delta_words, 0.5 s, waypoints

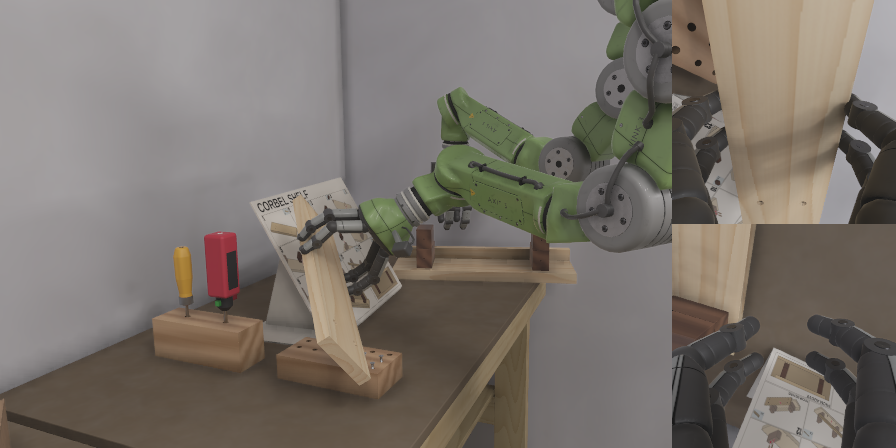R 257 252 1425, -3 99 11, 7 11 -99, 39, tips 18 -28 147, 18 28 146, -18 28 147, -18 -28 147. L -24 239 987, -84 54 8, -53 -76 -37, 92, tips 18 54 147, 18 -54 147, -18 -54 147, -18 54 146. Base. Camera 420, -1 17 98, 100 4 0

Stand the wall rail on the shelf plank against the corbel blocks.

R left 98 up 65 near 131 tipnear 5 ccw 18 tipleft 2 open 1t500499499i500501501m500500500r500500500 L right 34 up 8 away 88 tipnear 8 cw 23 tipleft 25 close 15t500435476i500584451m500584451r500415451 B500500500
